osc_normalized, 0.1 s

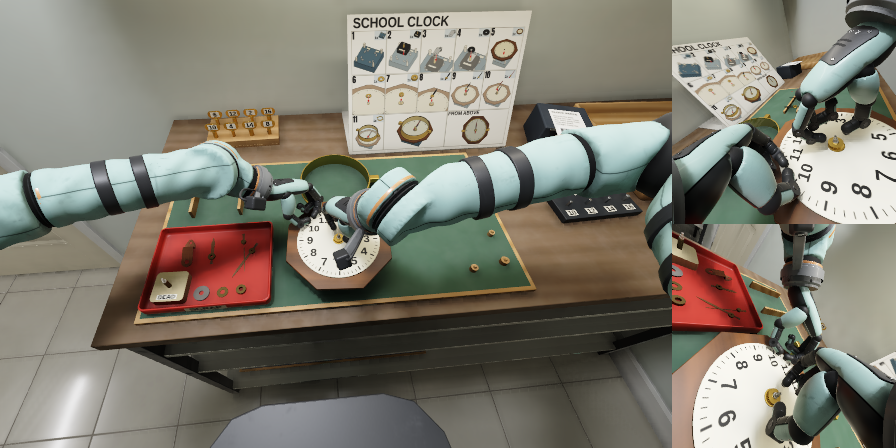R 439 -43 77, 2 -1 -100, 88 48 1, 12, tips 11 22 90, 15 54 91, 5 38 53. L 483 5 64, -34 -36 -87, -71 70 -1, 0, tips 15 -31 90, 16 -48 92, 5 -37 62. Base. Head -5 46. Camera 148 -7 520, 58 -6 -81, -8 -100 1

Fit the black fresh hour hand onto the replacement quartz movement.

[0.051, -0.073, 0.023, -0.007, 0.001, 0.122, 0.72, 0.006, 0.003, 0.001, 0.000, 0.000, 0.000, 0.000, -0.006, 0.016, 0.000, 0.000, 0.000, 0.000, 0.000, 0.000, 1.00, 0.000, 0.000, 0.000, 0.000, 0.000, 0.000, 0.000, 0.000, 0.000, 0.000, 0.000, 0.000, 0.000, 0.000]
